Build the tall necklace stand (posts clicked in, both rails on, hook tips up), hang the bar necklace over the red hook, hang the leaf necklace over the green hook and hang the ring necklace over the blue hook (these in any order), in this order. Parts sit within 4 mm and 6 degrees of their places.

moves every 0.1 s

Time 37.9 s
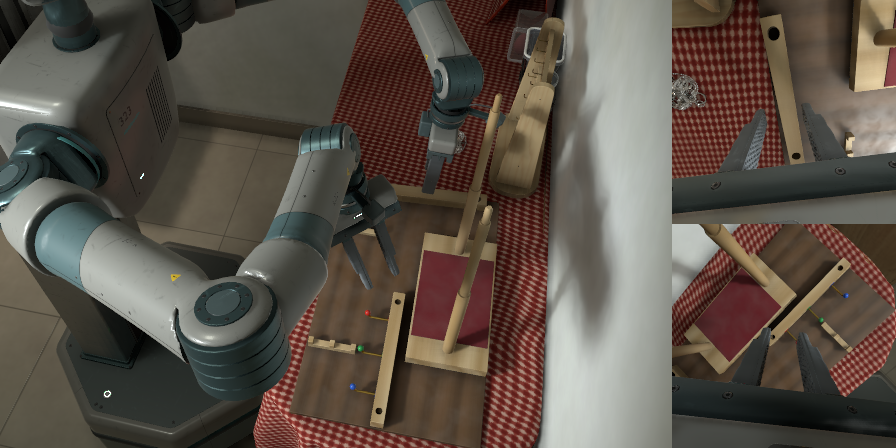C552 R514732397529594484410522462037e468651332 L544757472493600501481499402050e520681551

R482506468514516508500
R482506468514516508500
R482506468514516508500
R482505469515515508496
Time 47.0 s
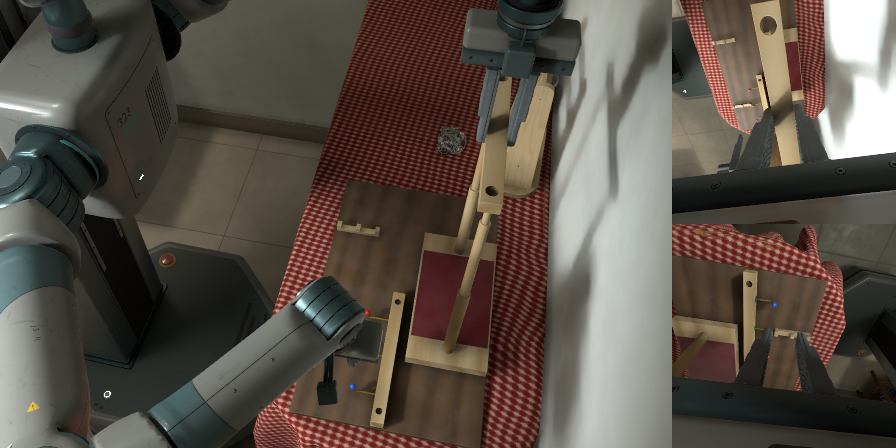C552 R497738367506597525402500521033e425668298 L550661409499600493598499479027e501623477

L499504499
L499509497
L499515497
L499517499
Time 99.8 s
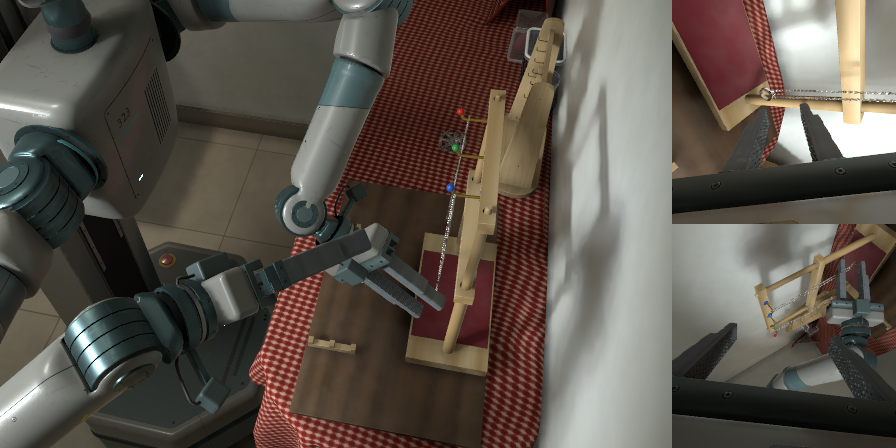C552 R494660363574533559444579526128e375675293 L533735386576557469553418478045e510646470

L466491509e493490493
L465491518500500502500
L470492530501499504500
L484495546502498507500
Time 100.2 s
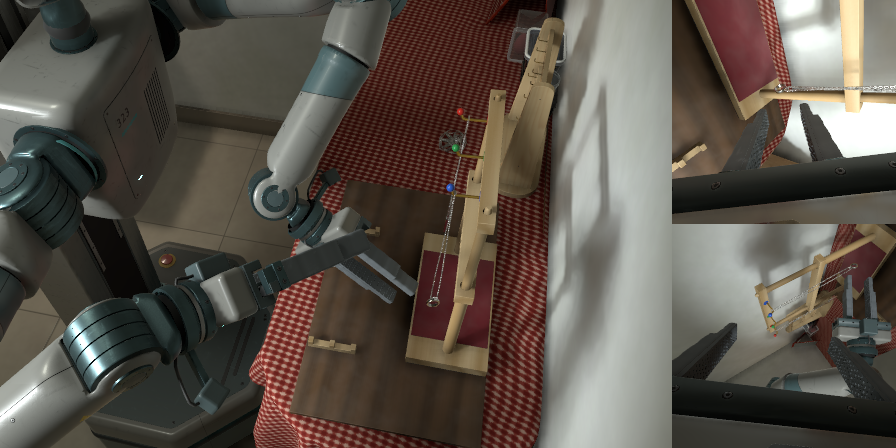C552 R494660362574533559444579526128e375675293 L522732393575559470555419478045e508642471

L497498558503498509500e513486547
L506501566503498511500e516486562
L510502570504498511500e514487568
L511502570504498512500e511489574
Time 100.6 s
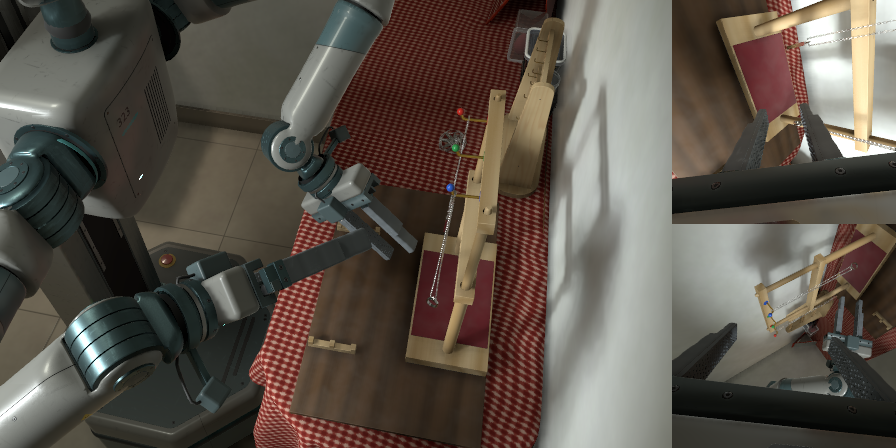C552 R494660363574533559444579526128e375675293 L525732415567569473565428476045e513637490

L511502570504498512500e507491575
L511501570503498512500e502492578
L510501570503498511500e498493578
L510502570504499511500e492494578
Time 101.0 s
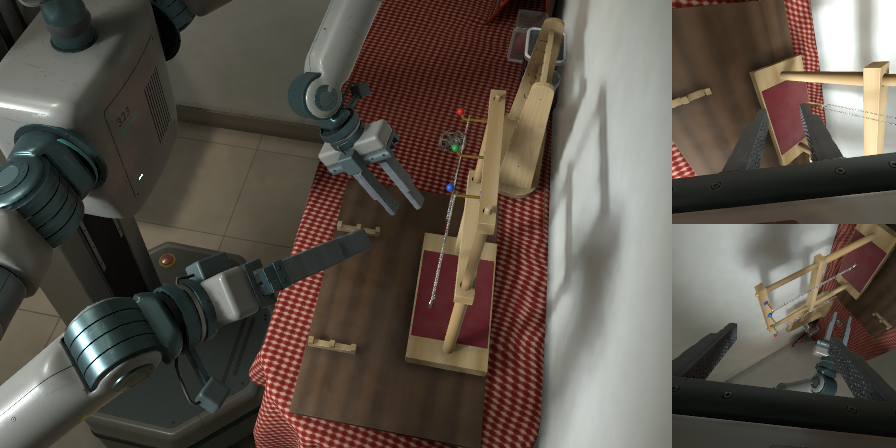C552 R494660363574533559444579526128e374675293 L528733436559578477573437475045e515634517

L511502568505501511500e487495577
L513503567506504511500e485506582
L516504566507508511500e483517585
L518506562508513511500e482524579
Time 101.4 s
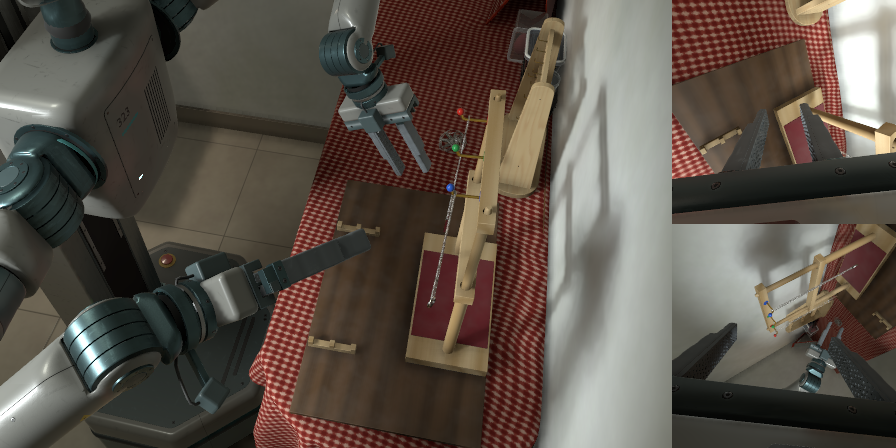C552 R494660362574533559444579526128e374675293 L534734461546587481580450466045e511635546

L518506555509517509500e482527568
L518506547509520508500e483523554
L517506542509521507503e485521543
L517506541509522507500e487519534
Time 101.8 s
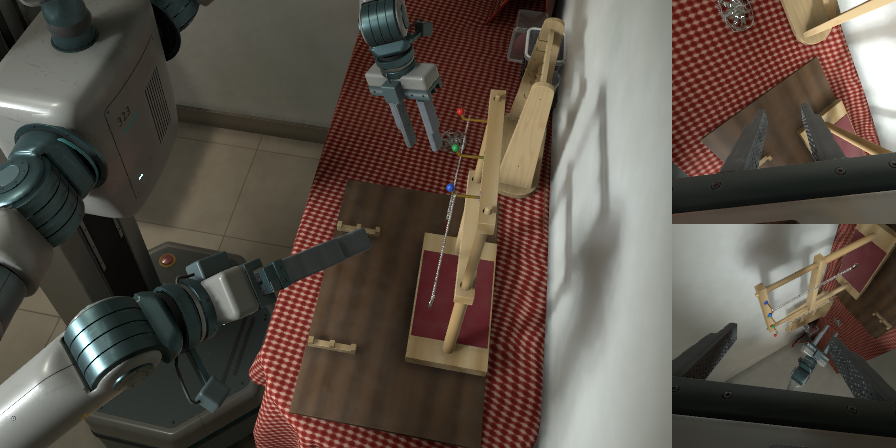C552 R494660363574533559444579526128e374675293 L541737478532593481574463444048e505644567

L517506541509522507500e489516526
L517506541509521506500e490512521
L517506541509521506500e493513516
L517506541508521506500e495514513
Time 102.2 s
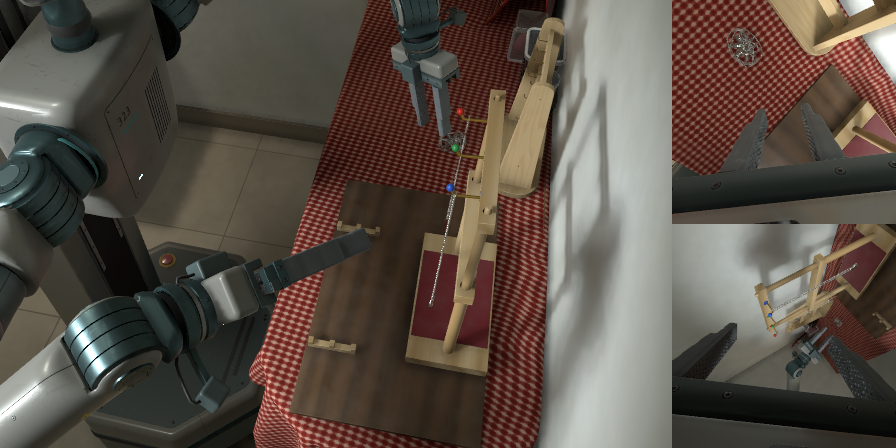C552 R494660363574533559444579526128e374675293 L546739490522596484561474426048e501649576

L517506541509522507500e498515510
L518506542509521507500e499510506
L518506541509522507503e502508501
L518507541508521506500e503506499
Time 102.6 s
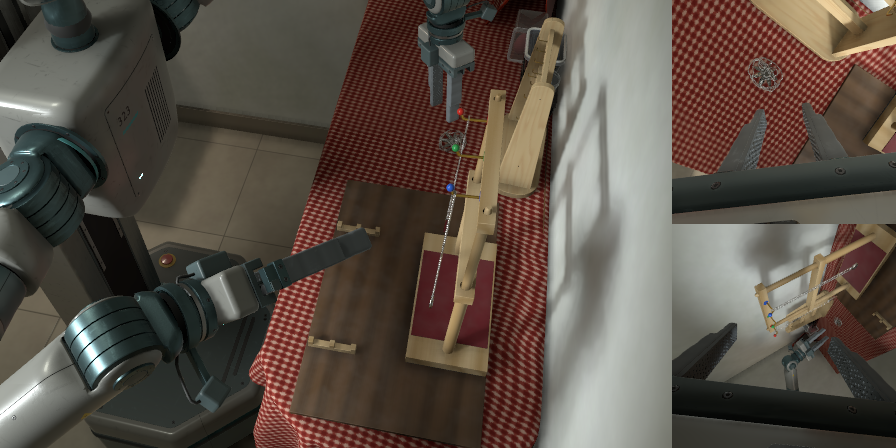C552 R494660363574533559444579526128e374675293 L554742506509599491539488409051e500653579

L517508541508521506500
L515516538508519505500
L512529532507516505500
L508535521505511503500
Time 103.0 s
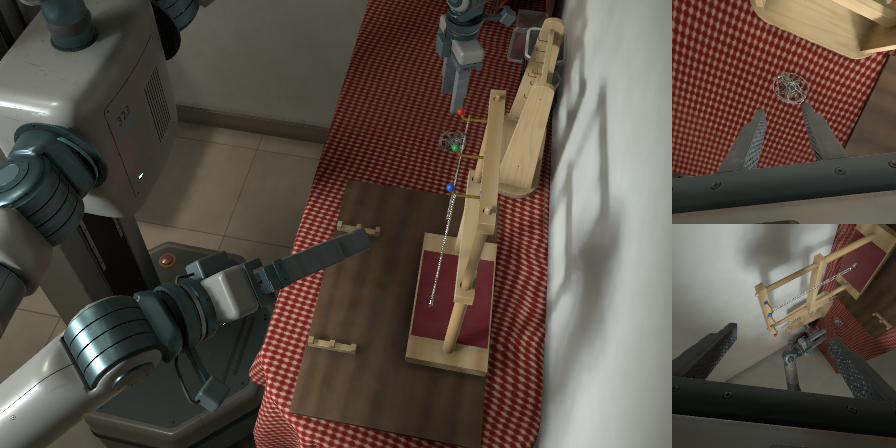C552 R494660363574533559444579526128e374675293 L559748518501600498519498402051e502656579

L505533511e508523497
L502522504e505519499
Le503514500
L499503501
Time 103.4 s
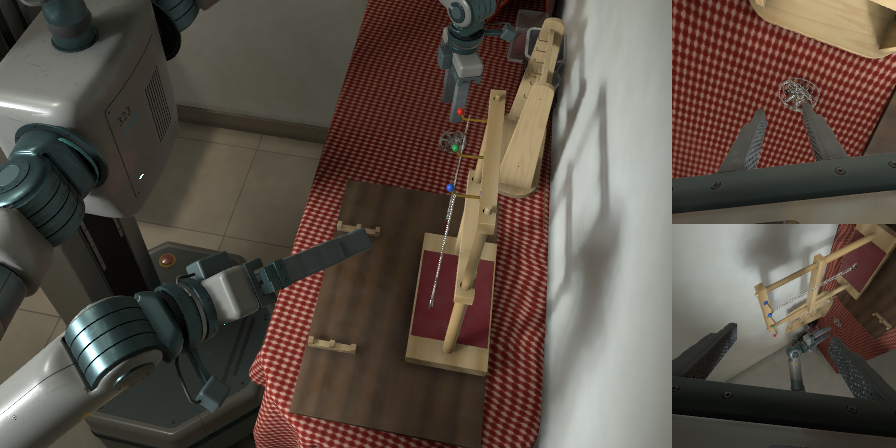C552 R494660363574533559444579526128e374675293 L560756520500600500516500401051e504663578

L499500501500500500500
hold
L499499500
hold
hold
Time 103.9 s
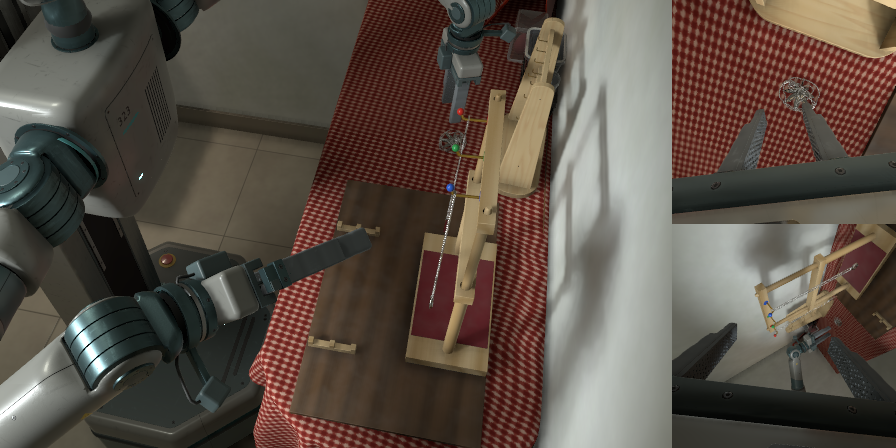C552 R494660363574533559444579526128e374675293 L560756520500600500516500401051e504663578

hold
L500498499
hold
hold
hold
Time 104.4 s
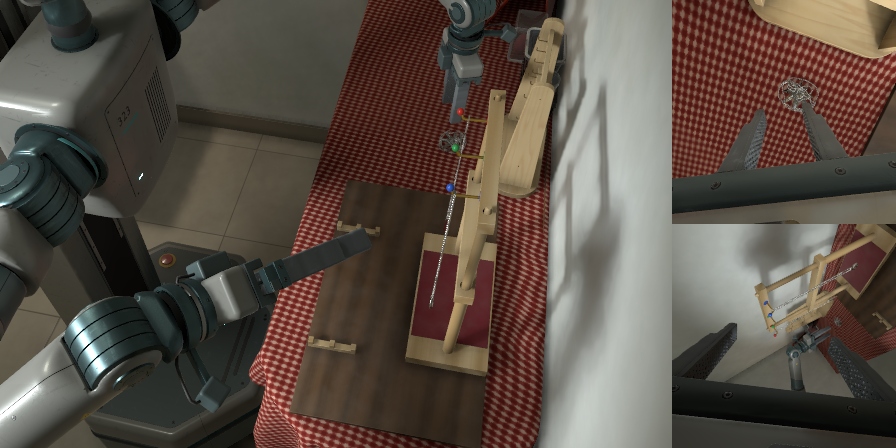C552 R494660363574533559444579526128e374675293 L560756519500600500516500401051e504663578

L499501501500500500485
L498507501500497500500
L498515500500494500477
L498524500500491500500
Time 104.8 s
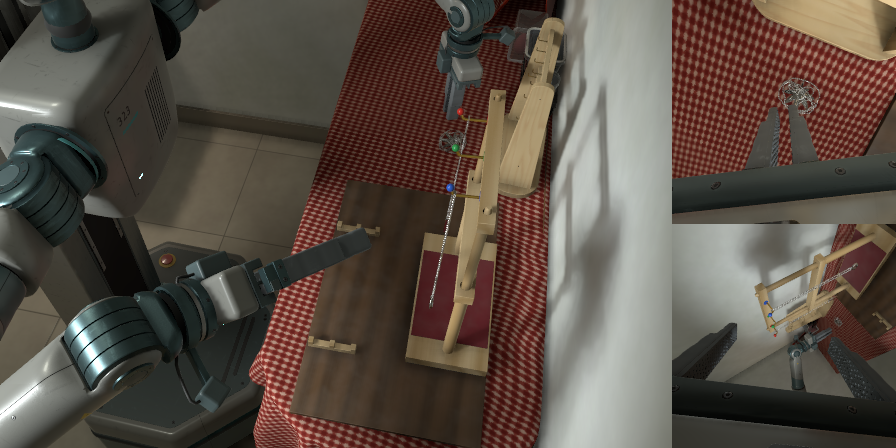C552 R494660363574533559444579526128e374675293 L560758519500600500519500402014e504664578

L499529499500490500495
L499529500500491500500
L499524500500493499500
L499520501
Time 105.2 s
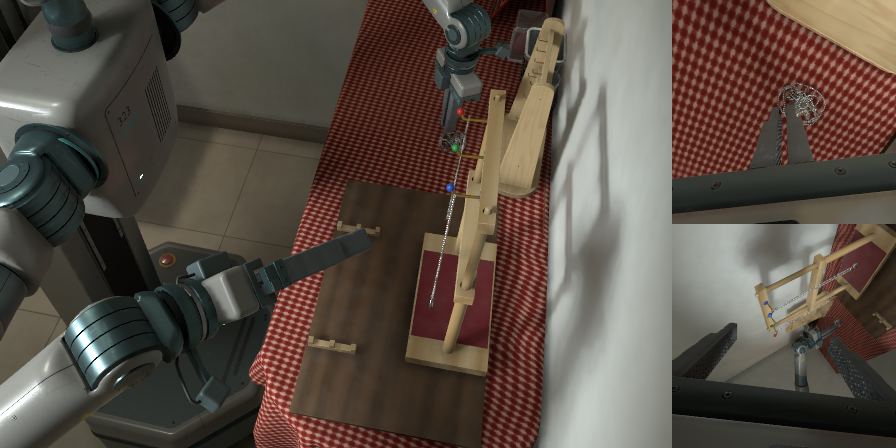C552 R494660363574533559444579526128e374675293 L560769519500600500530500404008e506669577

L498517501
L499511501
L499505500
hold
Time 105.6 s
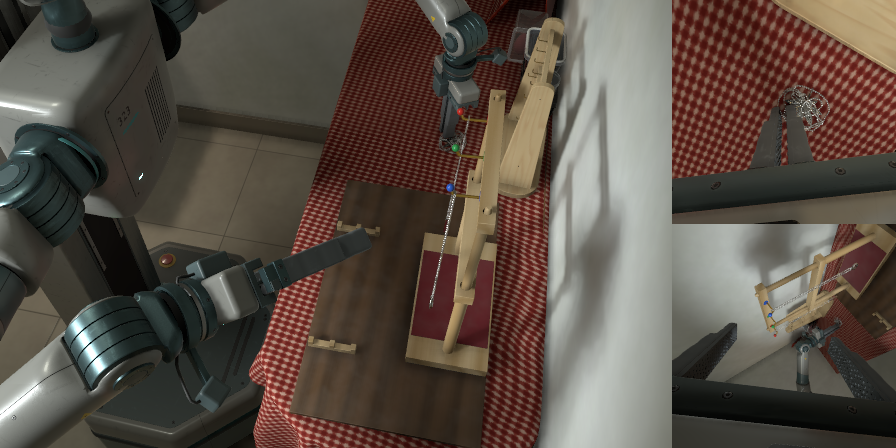C552 R494660363574533559444579526128e374675293 L560773519500600500530500405008e506671576

hold
L499499500500500500495
hold
hold
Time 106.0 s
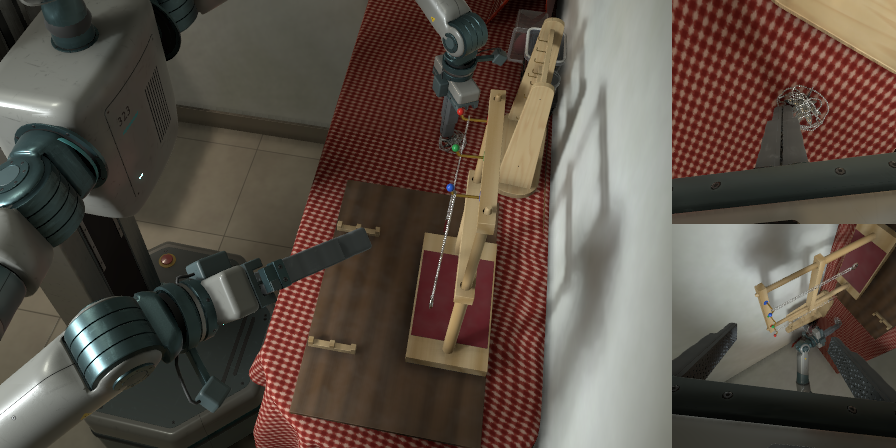C552 R494660363574533559444579526128e374675293 L560773519500600500530500405000e506671576

hold
hold
hold
hold
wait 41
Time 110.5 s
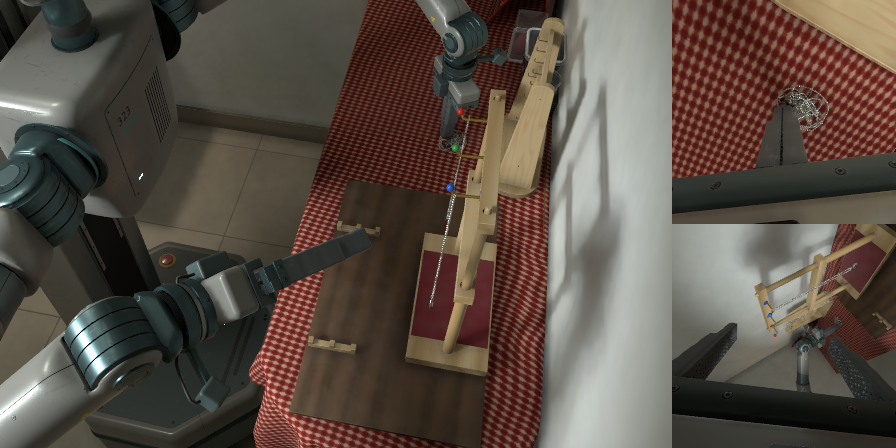C552 R494660363574533559444579526128e374675293 L560773519500600500530500405001e506671576

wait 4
L499494501e501495498
L499488501
L500481501
L500477500
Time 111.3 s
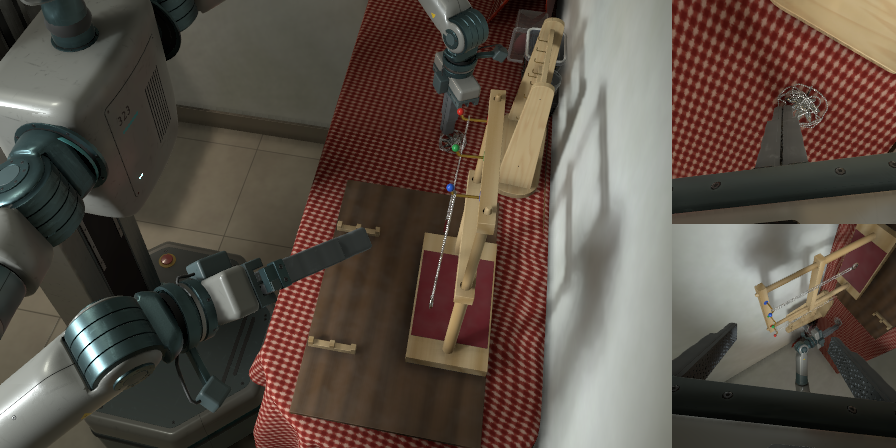C552 R494660363574533559444579526128e374675293 L560770519500600500530500405001e506669576

L500477500
L499481500
L499487501
hold
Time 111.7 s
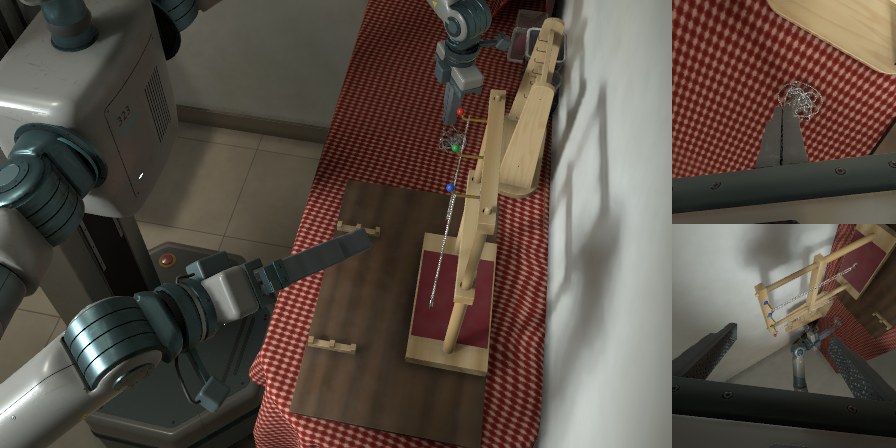C552 R494660363574533559444579526128e374675293 L560763519500600500530500405001e505666577

hold
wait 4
L499499500
L499498500500499500500
L499496500500498500500
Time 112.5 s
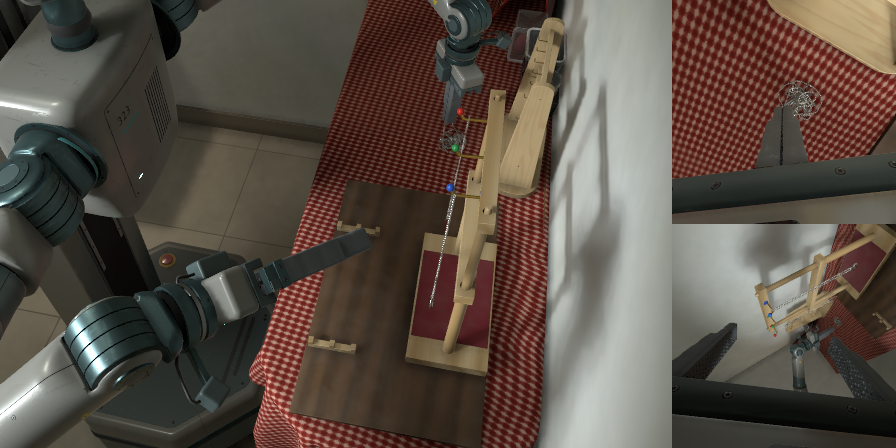C552 R494660363574533559444579526128e374675293 L560762519500600500531500405001e505666577

L499494500500496500500
L499492499500494500500
L499489499500492500500
L499486499500491500500
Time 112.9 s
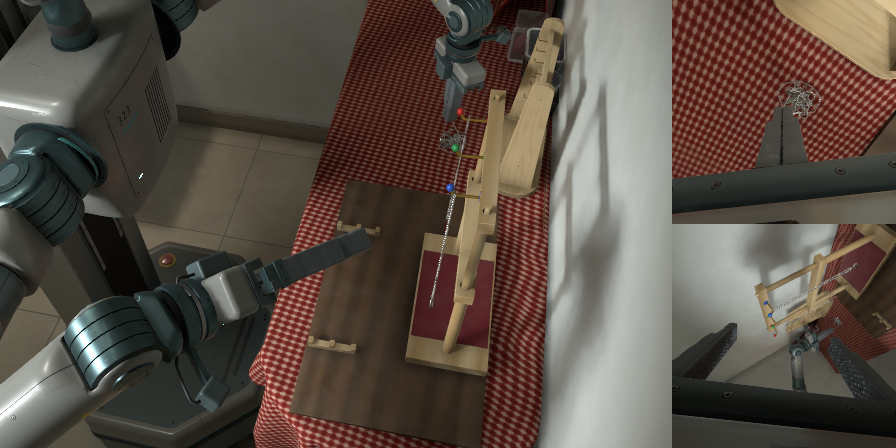C552 R494660363574533559444579526128e374675293 L560760518500600500538500407001e505665577

L499484499500489500500
L499482498500487500500
L499480498500485500500e499489498
L499476498500482500500e499486497
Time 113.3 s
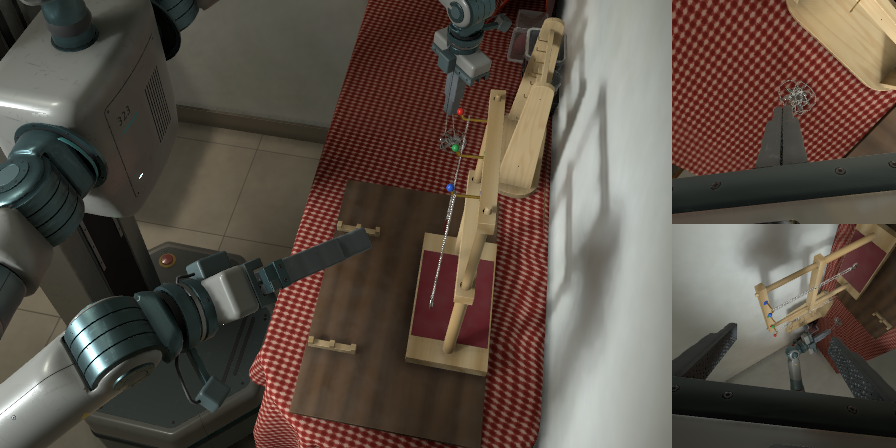C552 R494660363574533559444579526128e374675293 L560754518500600500552500414001e504662578

L499474498500480500500
L499472497500479500500
L498471497500478500500
L499468497500478500500
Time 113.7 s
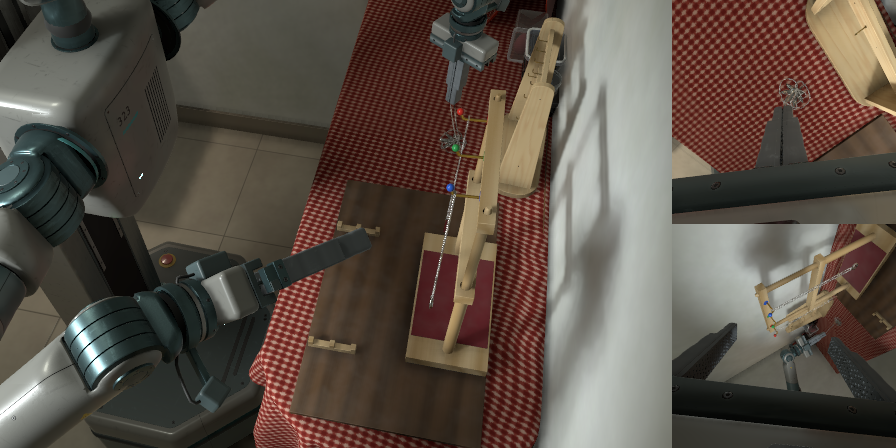C552 R494660363574533559444579526128e374675293 L560744517500600500572500430001e503657577

L499465497500477500500
L499462497500478500500e497481496
L498460497500479500500e496478495
L498456497500480500500
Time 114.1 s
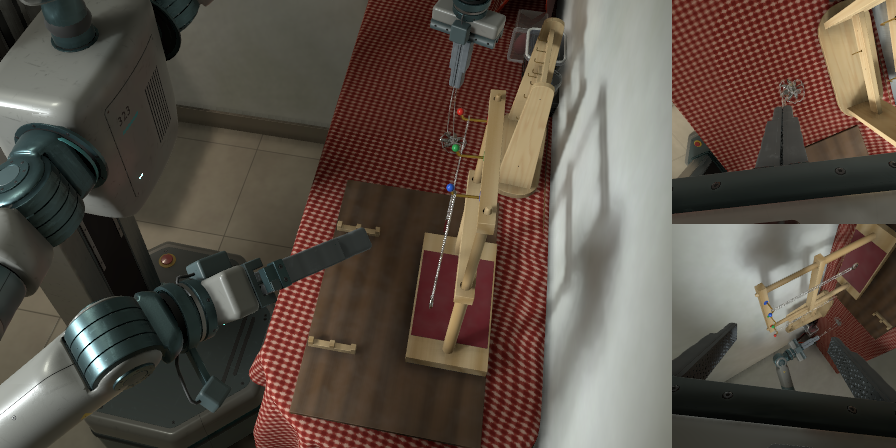C552 R494660363574533559444579526128e374675293 L559731515500600500587500452001e501651577

L499453497500482500500
L499451498500484500500
L499449498500487500500
L499446499500489500500
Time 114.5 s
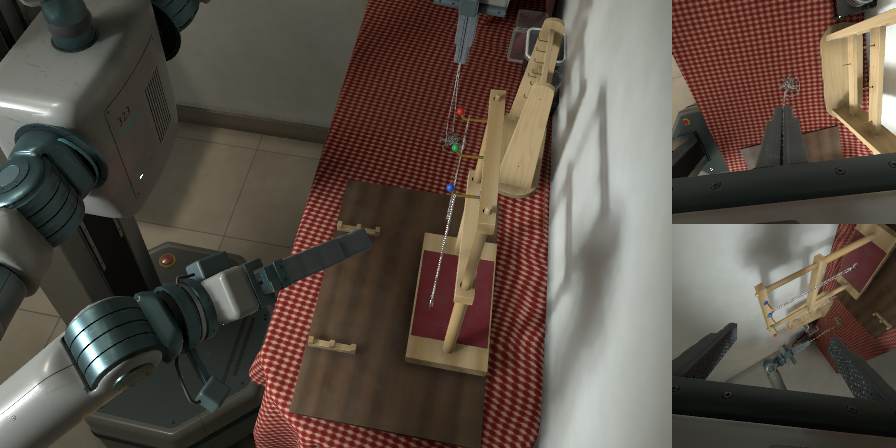C552 R494660363574533559444579526128e374675293 L559714514500600500595500469001e499644575

L499444499500491500500e495475490
L499442500500492500500e494473489
L498440499500494500500
L498439498500496500500
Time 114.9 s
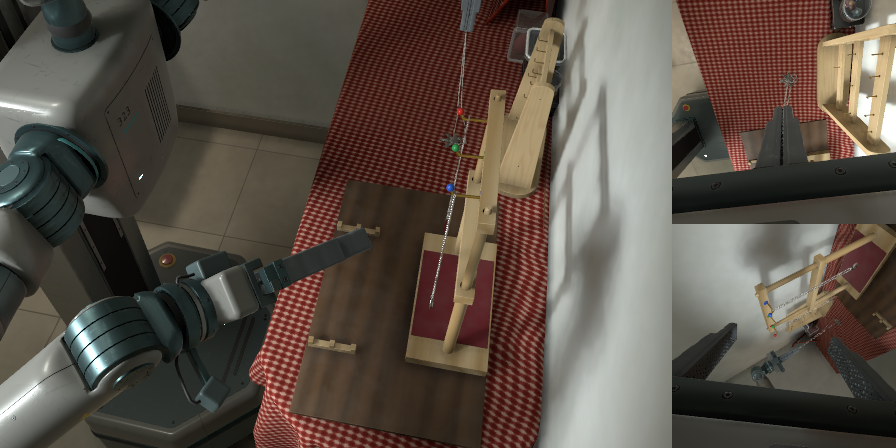C552 R494660363574533559444579526128e374675293 L559694514500600500597499478001e497635573

L497440496
L496445492
L494449487e498475478
L492455481
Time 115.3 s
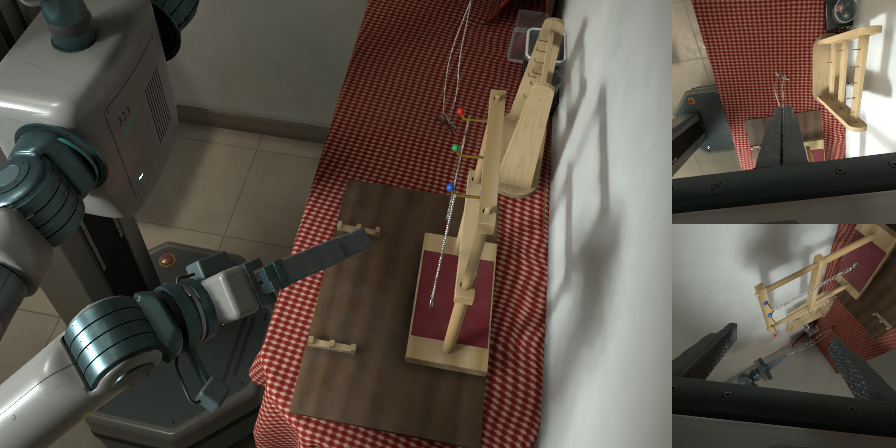C552 R494660363574533559444579526128e374675293 L558676511500600500598500479001e496627567

L490459477
L488465471
L486470466
L484476460
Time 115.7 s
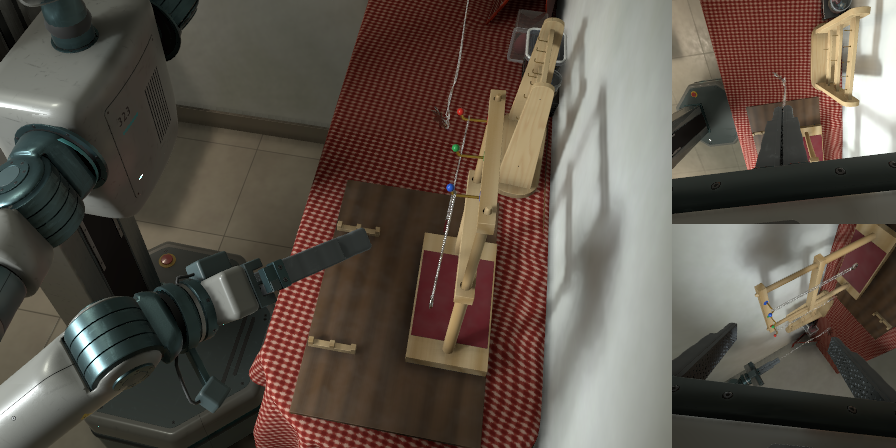C552 R494660363574533559444579526128e374675293 L554665502500600500598500479001e495620559

L482480456e502482469
L479485450e502482467
L477489445e502482464
L476494441
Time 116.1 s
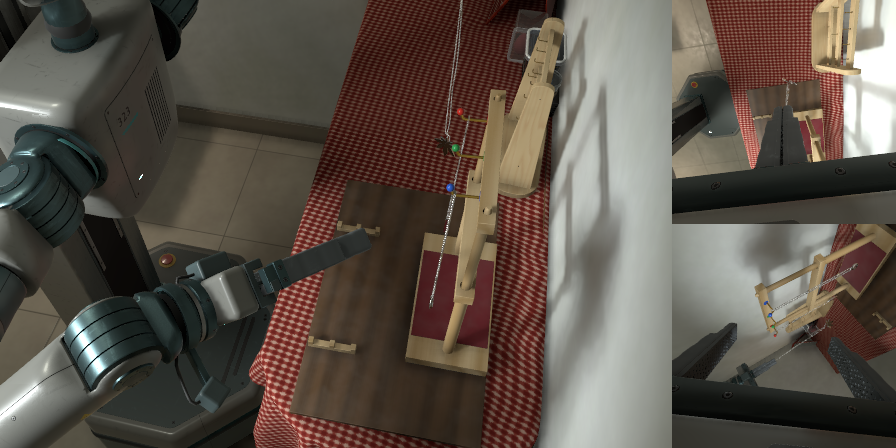C552 R494660363574533559444579526128e374675293 L547659482500600500598500479001e495613549

L476497438
L476499438
L476500438e504490455
L478500440e502490454
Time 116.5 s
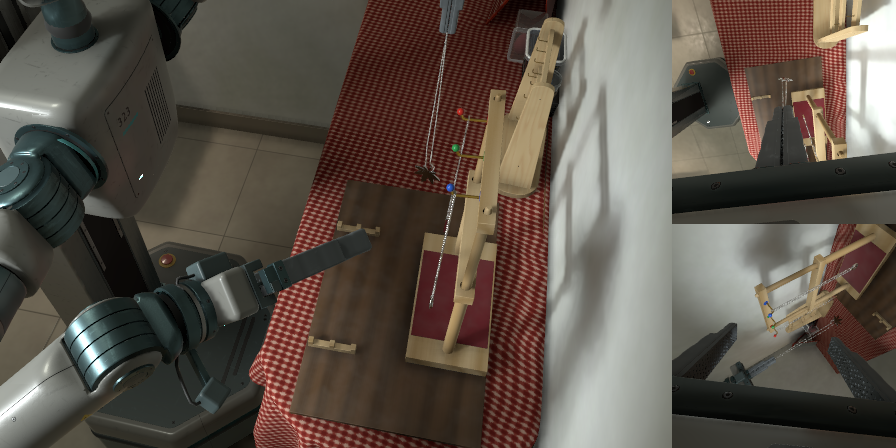C552 R494660362574533559444579526128e374675293 L538659461500600500598500479000e496609535

L479500441e501491452
L482500443
L484501444
L487501447
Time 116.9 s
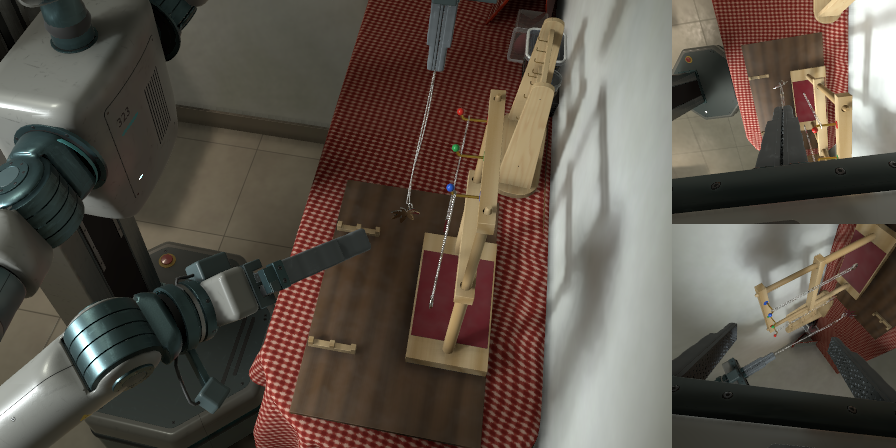C552 R494660362574533559444579526128e374675293 L532659440500600500598500479000e496606518

L489501450
L491501455
L493501460e498502458
L495500466
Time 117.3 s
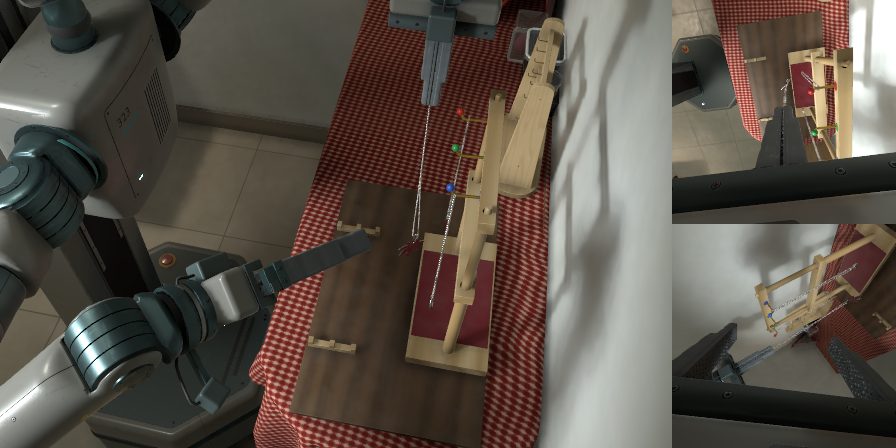C552 R494660362574533559444579526128e375675293 L529660424500600500598500479000e496607503

L497500471
L498500476
L499501480
L500500484500500500500
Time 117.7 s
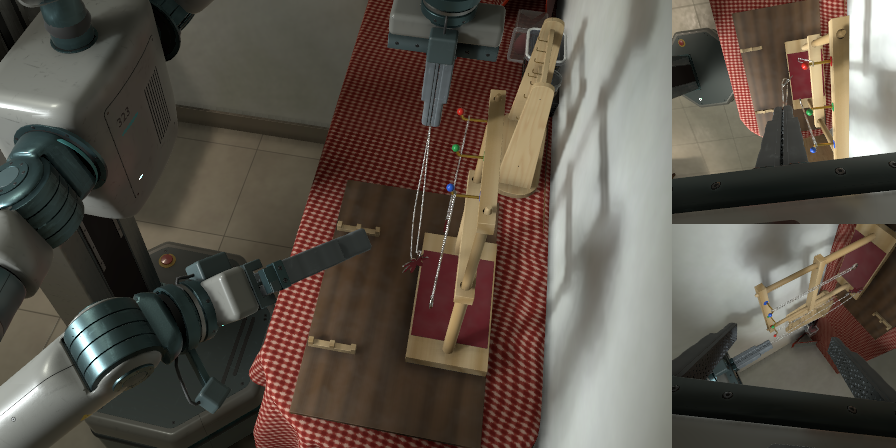C552 R494660362574533559444579526128e375675293 L529660416500600500598500479000e495608493

L500500488
L500500492
L500500495
hold
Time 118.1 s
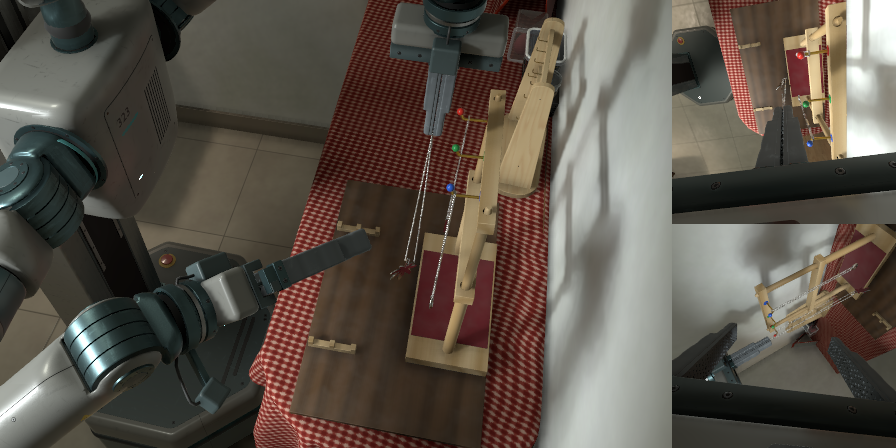C552 R494660362574533559444579526128e375675293 L529660412500600500598500479000e495610489

hold
hold
hold
hold
